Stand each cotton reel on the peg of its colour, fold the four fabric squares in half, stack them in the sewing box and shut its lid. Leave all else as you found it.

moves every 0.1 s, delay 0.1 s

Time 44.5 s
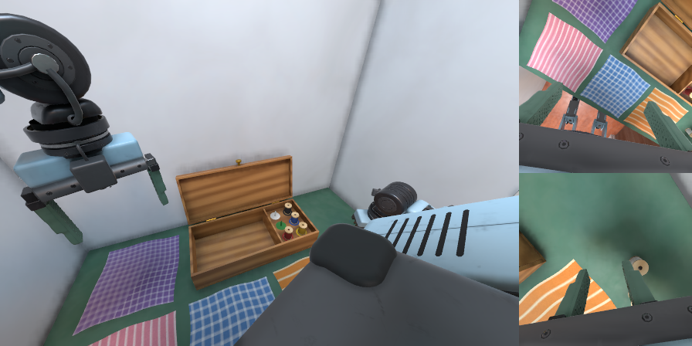C532 R590632345501598521599501490044e623596266 L444558299500600500574499567110e409512231 E458533

R524520488499506499500
R515513493499504500500
R506507497500502500500
R502502499
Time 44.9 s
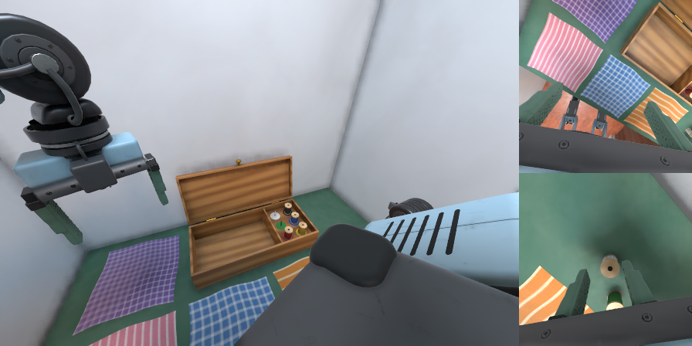C532 R601641340503598520598501480044e622598255 L444558299500600500574500567110e409512231 E458533

R500500499
hold
R500501500
R500507501
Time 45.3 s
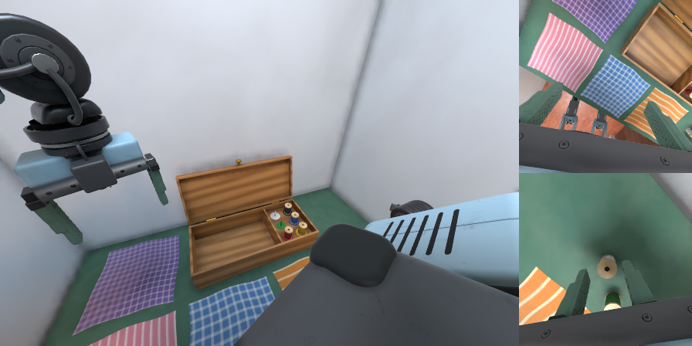C532 R601641339504598520598500480044e622598255 L444558299500600500574500567110e409512231 E458533

R500515501
R500521500e498503496
R500524500500500499500
R500520500
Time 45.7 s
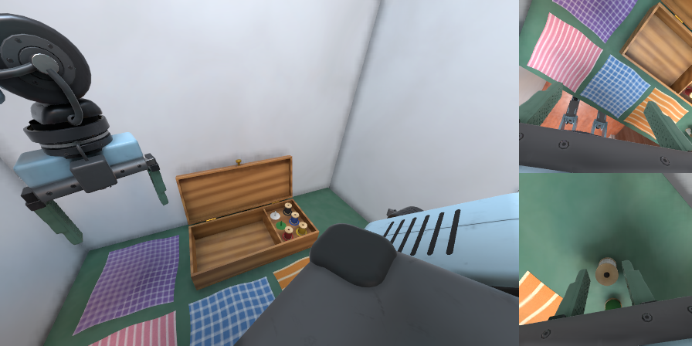C532 R601648339504598520598500480044e621599254 L444558299500600500574500567110e409512231 E458533

R500513500
R500507500
hold
hold
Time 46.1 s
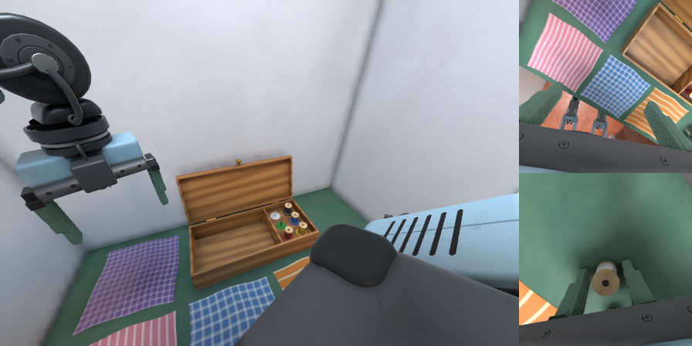C532 R601653340505598520598499480044e620600254 L444558299500600500574500567110e409512231 E458533

hold
R500499500500500500495
hold
R500500500500500500495
hold
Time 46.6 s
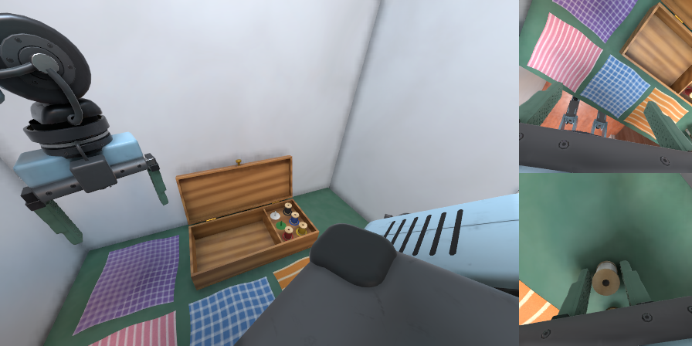C532 R601653340505598520598500480034e620600254 L444558299500600500574500567110e409512231 E458533

R500500500500500500495
hold
R500500500500500500495
hold
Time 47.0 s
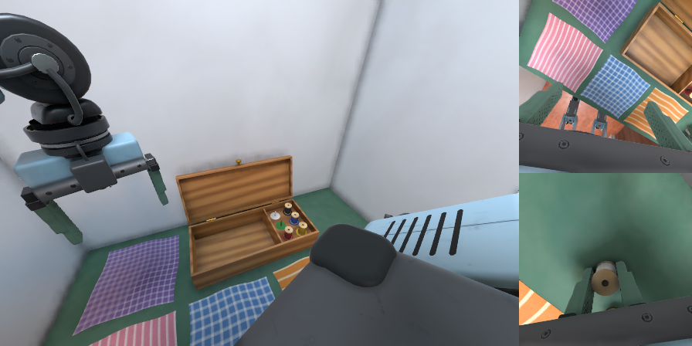C532 R601653340505598520598500480029e620600254 L444558299500600500574500567110e409512231 E458533

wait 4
R500489500
R499477500
R496468502500498500500
R491463505500496500500
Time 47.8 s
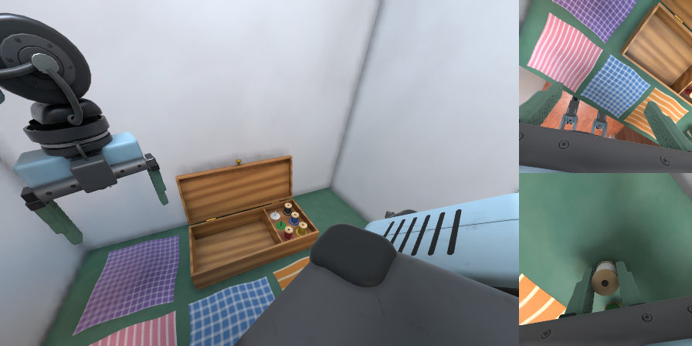C532 R601646340504598520598500480029e622598255 L444558299500600500574500567110e409512231 E458533

R482467509500495500500
R472473513500494500500
R467477515500493500500
R464481516500492501500
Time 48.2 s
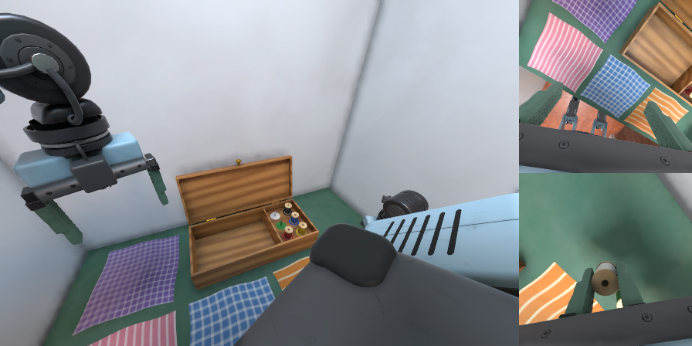C532 R591632344503598521599499489029e624596267 L444558299500600500574500567110e409512231 E458533

R463484515500491501500
R462485515500491500500
R462487515500491500500e497488541
R461489515500491501500
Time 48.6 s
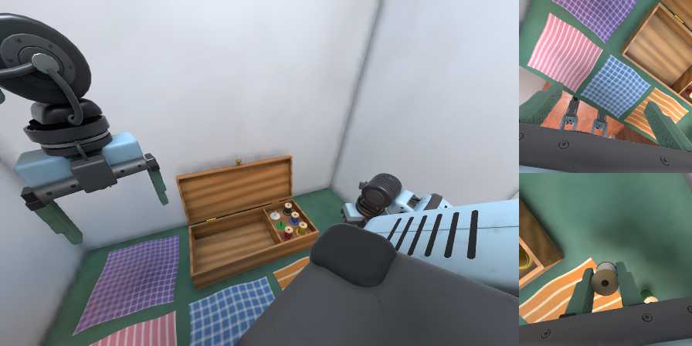C532 R575625351500598521600499502029e623592285 L444558299500600500574500567110e409512231 E458533

R461492515500492501500
R461495516500492501500
R460497517500492500500
R460499517500493500500
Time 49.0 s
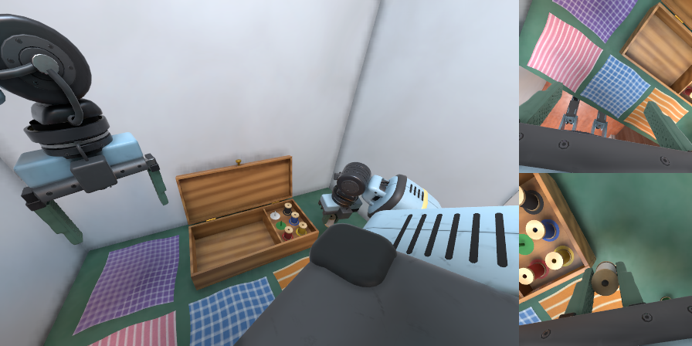C532 R557622357497598521599500515029e618584304 L444558299500600500574500567110e409512231 E458533

R461500517500494501500e485465542
R462500517500494501500e485454541
R470500514500495501500e485453533
R478500511500497501500
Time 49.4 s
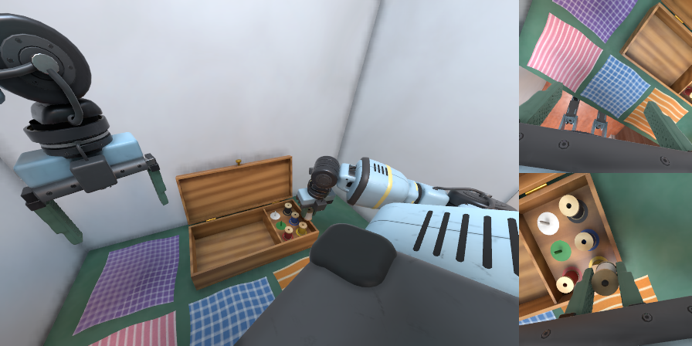C532 R542622364496598520597499523029e613570318 L444558299500600500574500567110e409512231 E458533

R483499510500497501500e481435522
R484500509e474438522
R477501513500497501500
R468502520500496501500
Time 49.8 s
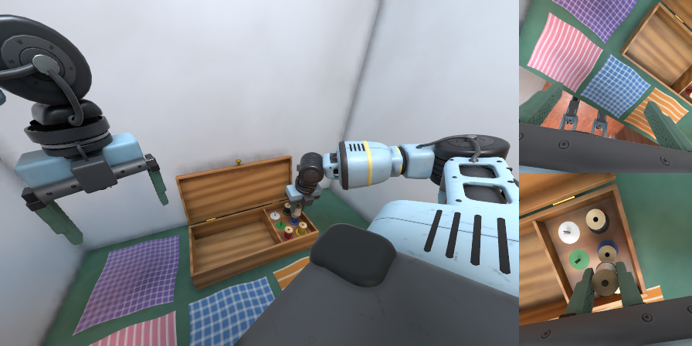C532 R532622369495598520596500528029e599539331 L444558299500600500574500567110e409512231 E458533

R466506524500496500500
R467511525500496500500
R476514519500496501500
R487514510500497501500
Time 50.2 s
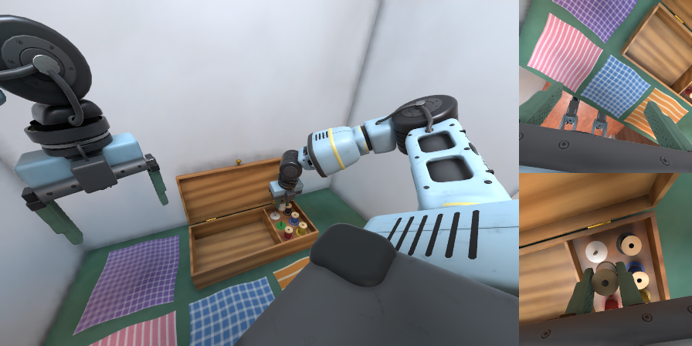C532 R519625378494598519594500533029e582531338 L444558299500600500574500567110e409512231 E458533

R496509504
hold
R500500500
hold
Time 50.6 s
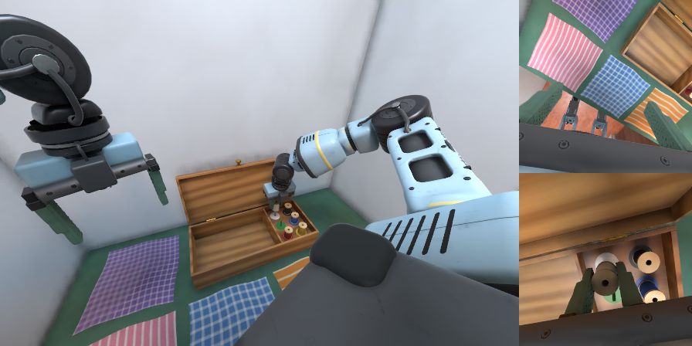C532 R515629381492598519594501535029e577532341 L444558299500600500574500567110e408512231 E458533

hold
R501503500
R500507499
R500508499
R500507500
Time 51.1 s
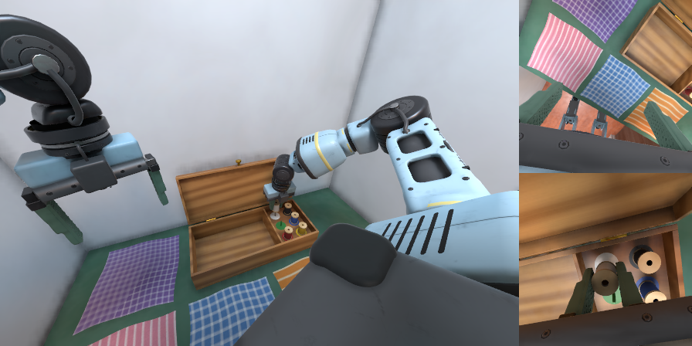C532 R515631381492598519594501535029e576533341 L444558299500600500574500567110e408512231 E458533

R500508500
R500510500
R500510500
R500510500
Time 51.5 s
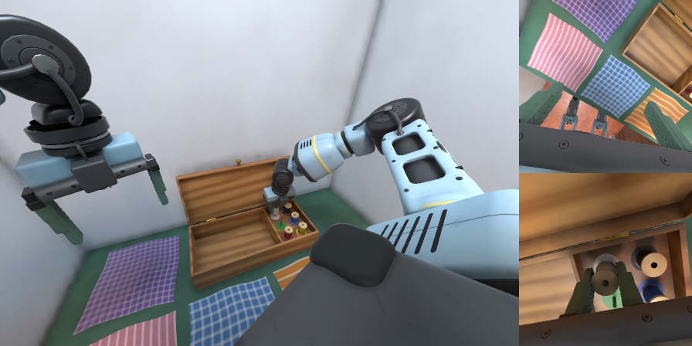C532 R515635381492598519594500535029e574535342 L444558299500600500574500567110e408512231 E458533

R500509500
R500507500
R500505500
hold
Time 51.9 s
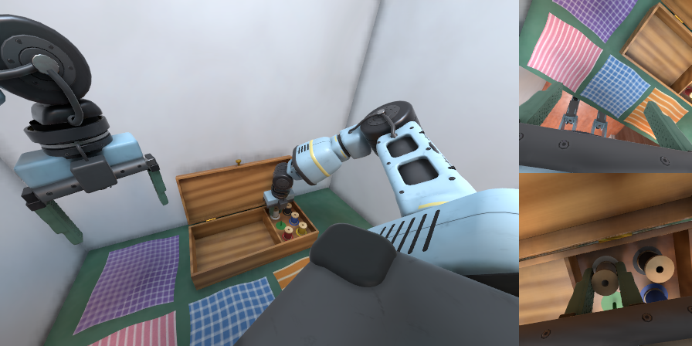C532 R515638381492598519594500535029e573536343 L444558299500600500574500567110e408512231 E458533

hold
R500500500500500500515
hold
hold
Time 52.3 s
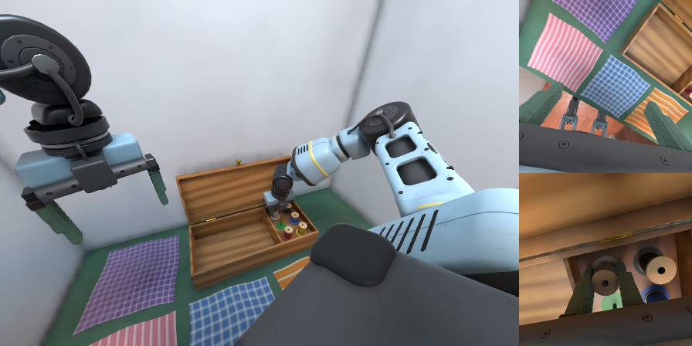C532 R515639381492598519594500535033e572536343 L444558299500600500574500567110e409512231 E458533

hold
hold
hold
R500488500
R502475499
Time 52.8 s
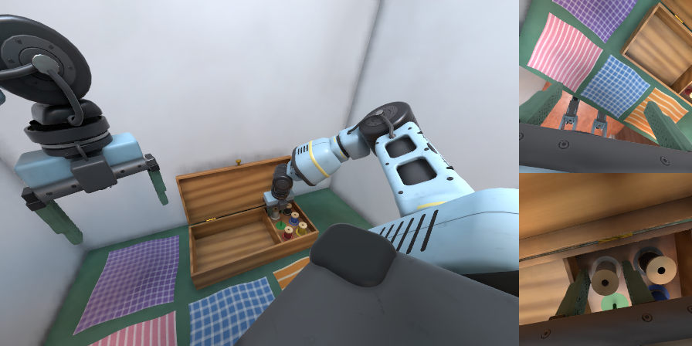C532 R515637381492598519594500535044e573535342 L444558299500600500574500567110e409512231 E458533

R509469494500501500500
R518471487499502500500
R528479480499503499500
R533489476499504499500
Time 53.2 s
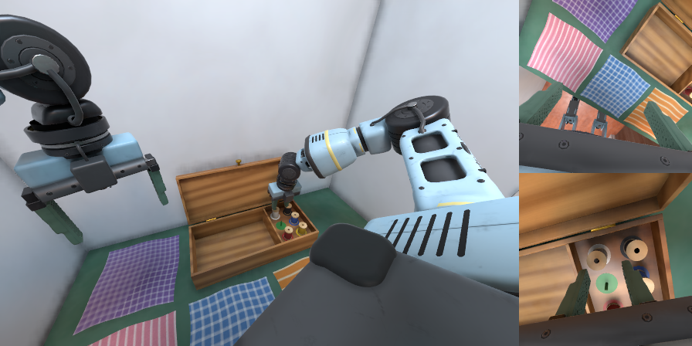C532 R521625377492598519594501533044e583532339 L444558299500600500574499567110e409512231 E458533

R528497480498503500500
R520500486498502500500
R516501489499502499500
R516501490499502499500e525537485
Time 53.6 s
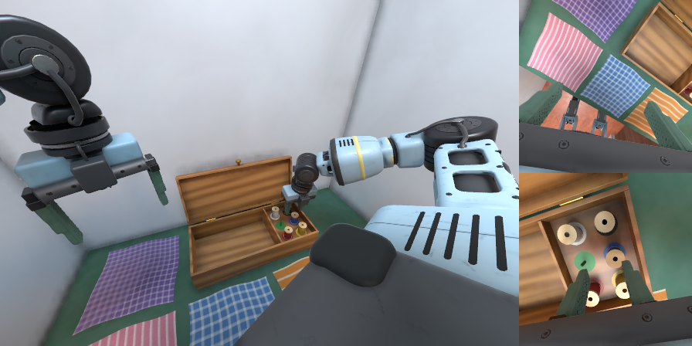C532 R532624369493598517596501529044e600539331 L444558299500600500574500567110e408512231 E458533

R515501489499502499500e527561479
R515501488499502500500e522574475
R517502488499502500500e515563474
R519501488500503499500e511541476
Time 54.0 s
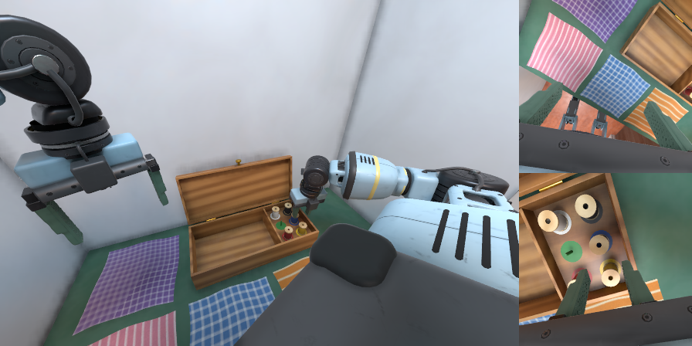C532 R540624363494599516596502526044e612570319 L444558299500600500574499567110e408512231 E458533

R520502487499503499500
R525501483499503499500
R534502478499504499500
R538504474498505499500
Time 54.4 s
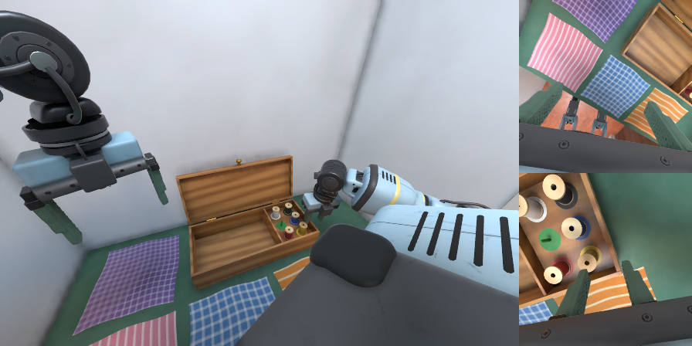C532 R552624356496599515598501521044e618584305 L444558299500600500574499567110e409511231 E458533

R538505473498505499500
R537506473498504499500
R537508472498504499500e515500454
R536510472498505499500e516492454
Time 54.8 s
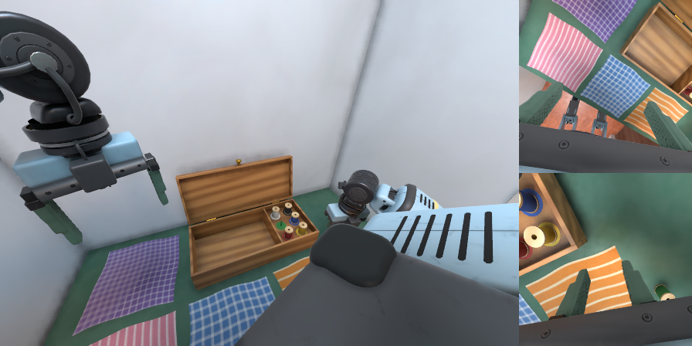C532 R569627344498599513599501514044e624590284 L444558299500600500574499567110e409512231 E458533

R536511472498505499500
R534512472498505500500
R534514472498505500500
R533517472498504499500
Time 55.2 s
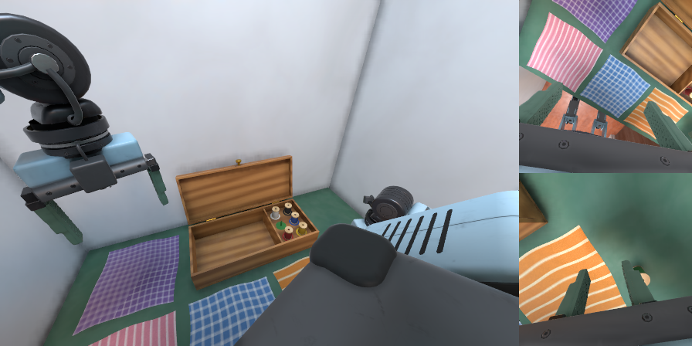C532 R585633331499600510600501506044e627590262 L444558299500600500574499567110e409512231 E458533

R531519473498504499500
R524516479498503499500e494502466
R516512485499502500500e492505477
R507507492
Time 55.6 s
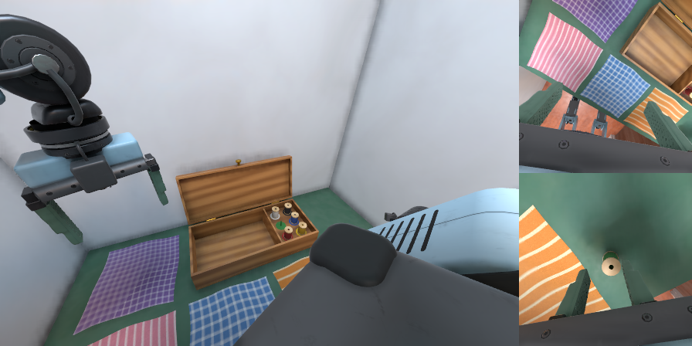C532 R595640323500600508600500502044e625591249 L444558299500600500574500567110e408512231 E458533

hold
hold
hold
R500505501499501499500
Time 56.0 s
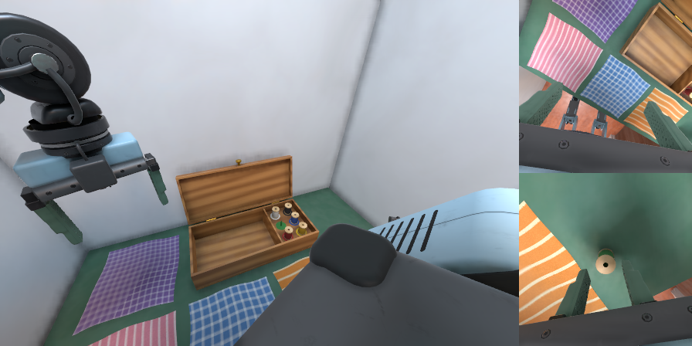C532 R596641321500600508600500502044e624591245 L444558299500600500574500567110e409512231 E458533

R500511501
R500515501
R500518500
R500519500
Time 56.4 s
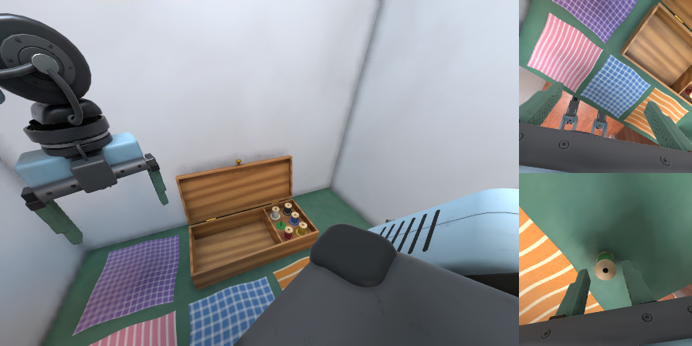C532 R596646322501600507600499501044e623592246 L444558299500600500574500567110e409512231 E458533

R500518500
R500514500
R500509500
R500504500
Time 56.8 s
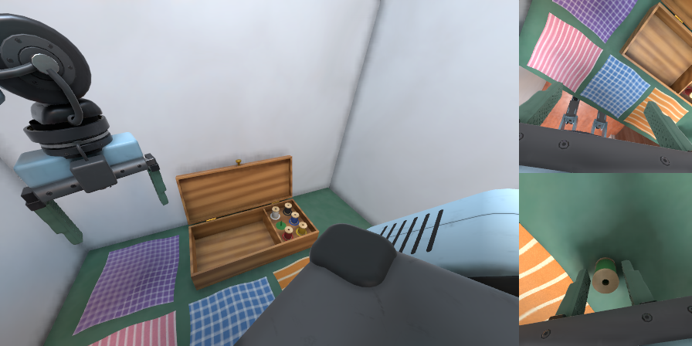C532 R596653322500600507600499501044e622595245 L444558299500600500574500567110e409512231 E458533

hold
hold
R500500500500500500495
hold
R500500500500500500495
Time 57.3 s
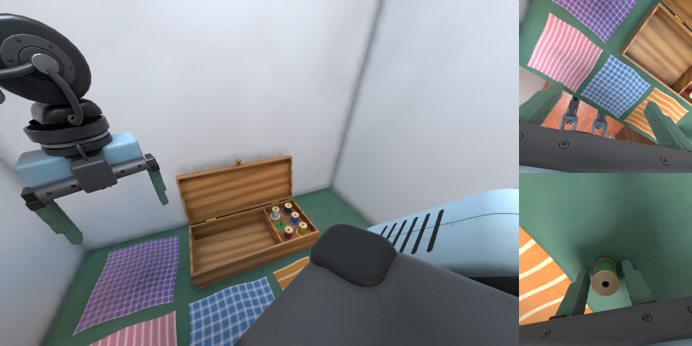C532 R596653322500600507600499501039e622595245 L444558299500600500574500567110e409512231 E458533

hold
R500500500500500500495
hold
R500500500500500500495
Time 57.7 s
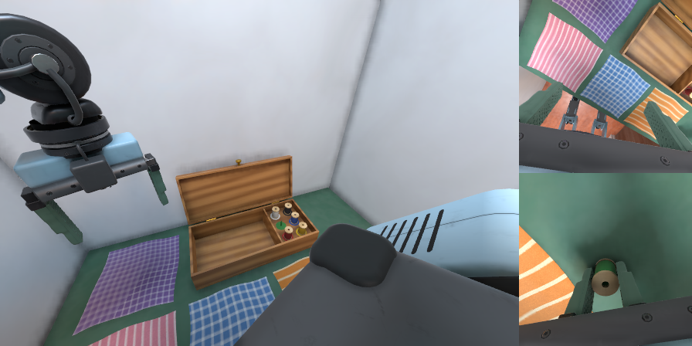C532 R596653322500600507600500501029e622595245 L444558299500600500574500567110e409512231 E458533

hold
hold
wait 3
R500489500
R499476500
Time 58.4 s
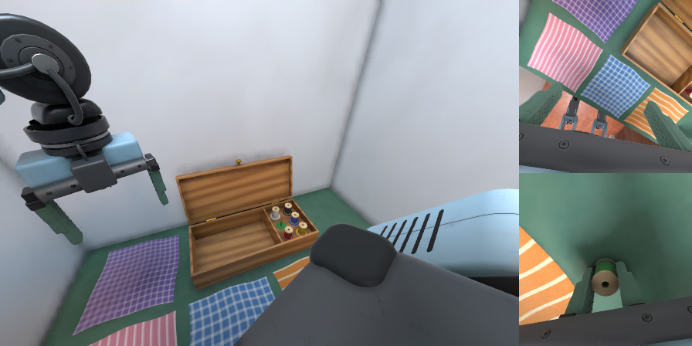C532 R596651322500600507600499501029e622594245 L444558299500600500574500567110e409512231 E458533

R496467503500499500500
R491464507499497500500
R482467513499496500500
R474473519500496500500
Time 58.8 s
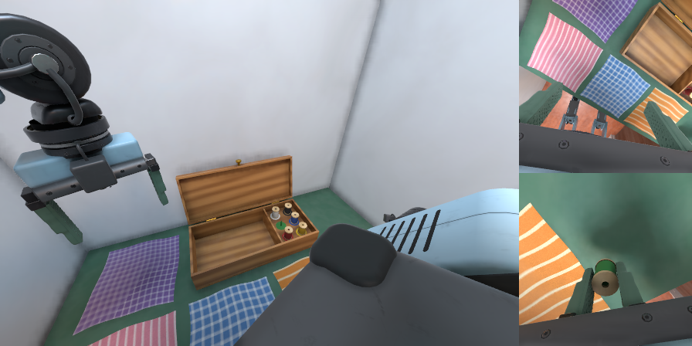C532 R591637325500600506600499504029e625591252 L444558299500600500574500567110e409512231 E458533

R470478522500495500500e508491546
R467481521500494500500e509483549
R465483520500494501500e503487549
R464485520500494501500e498492548
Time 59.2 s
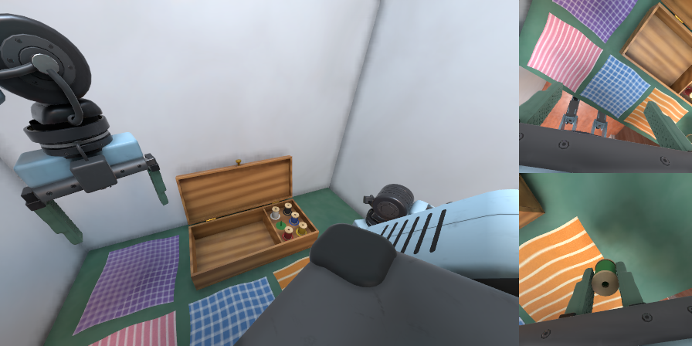C532 R577628334500600506599499513029e628586273 L444558299500600500574500567110e409512231 E458533

R464487521500494501500e493490551
R463490521500495500500
R462493521500495500500
R462496521500494501500
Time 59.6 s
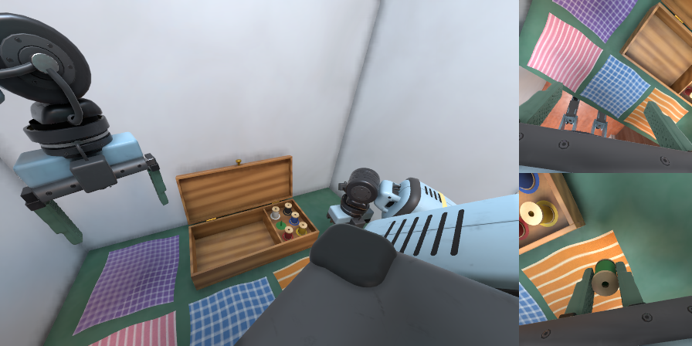C532 R561623343500600506598499521029e624580296 L444558299500600500574500567110e409512231 E458533

R462498521500495501500
R462500521500496501500
R462500522501496501500
R462500522501496501500
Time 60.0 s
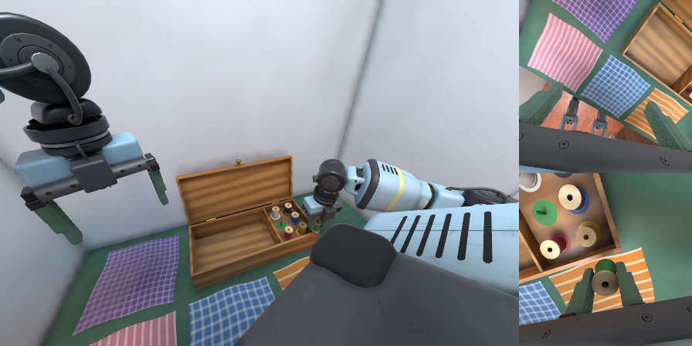C532 R544622352499600506596499528029e615566317 L444558299500600500574500567110e409512231 E458533

R462500523500496501500
R463501524500496501500
R465506524500497501500
R467511522500497501500
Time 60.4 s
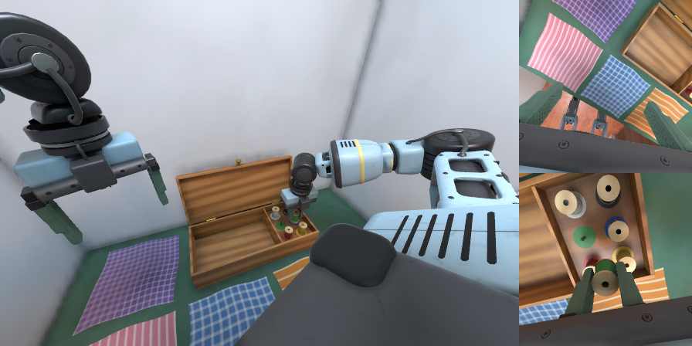C532 R530623361498600506595499532029e601545331 L444558299500600500574500567110e409512231 E458533

R476514516
R488514508500498501500
R496509502
R500503500
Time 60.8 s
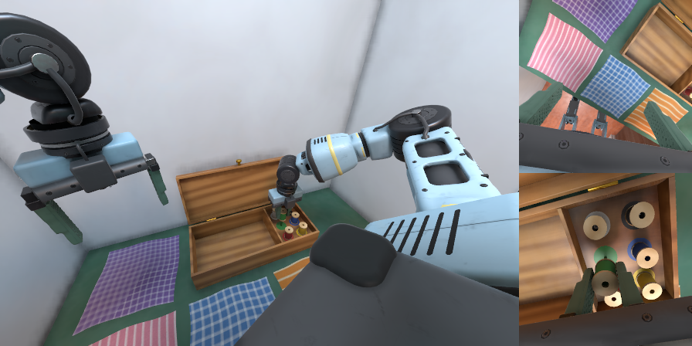C532 R521628367497600506594500535029e585536339 L444558299500600500574500567110e409512231 E458533

hold
hold
R500504500
R499508500
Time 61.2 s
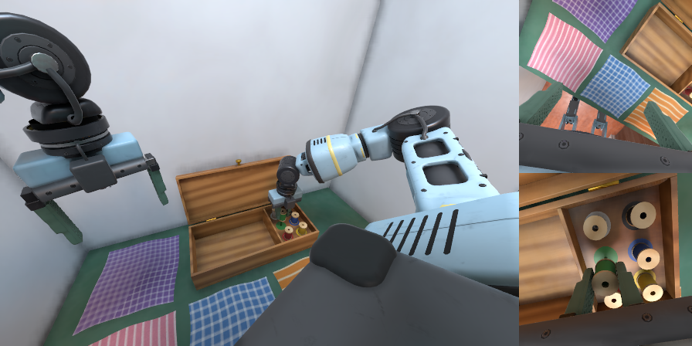C532 R521629367497600506593500536029e585537339 L444558299500600500574500567110e409512231 E458533

R500509500
R500508500
R500509500
R500509500
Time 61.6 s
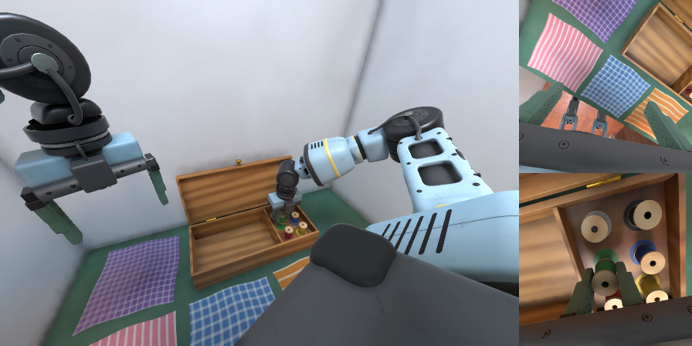C532 R521633367497600506593500535029e583538340 L444558299500600500574500567110e409512231 E458533

R500510500
R500510500
R500509500
R500507500
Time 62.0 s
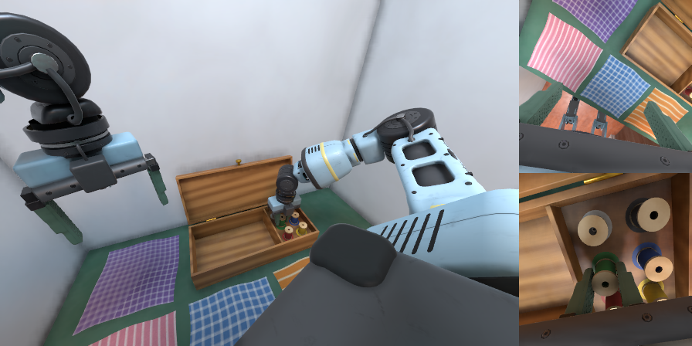C532 R521637367497600506593500535029e581539341 L444558299500600500574500567110e409512231 E458533

R500504500
hold
hold
hold
R500500500500500500515
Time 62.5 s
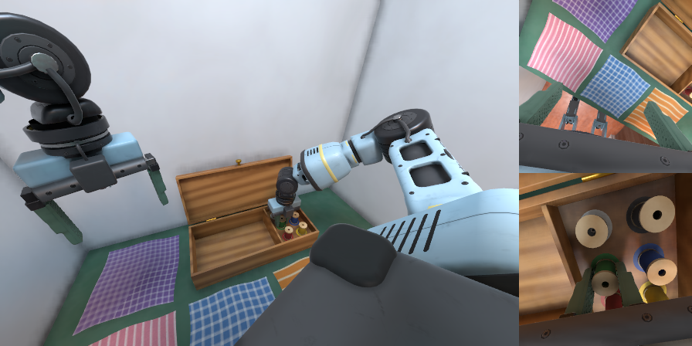C532 R521638367497600506593500535029e581539341 L444558299500600500574500567110e409512231 E458533

hold
hold
hold
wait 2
R500488500e507499497
